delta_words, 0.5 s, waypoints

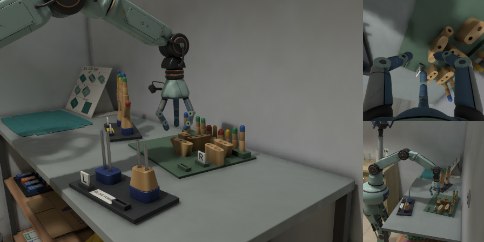R -25 249 1033, 0 100 -1, 87 1 49, 53, tips 0 -34 146, 30 17 146, -30 17 147. Base. Camera 372, -1 22 97, 100 3 0

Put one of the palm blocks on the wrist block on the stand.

R right 22 down 34 away 45 ccw 5 tipright 1 open 1t500500500i500500500m500500500 B500500500
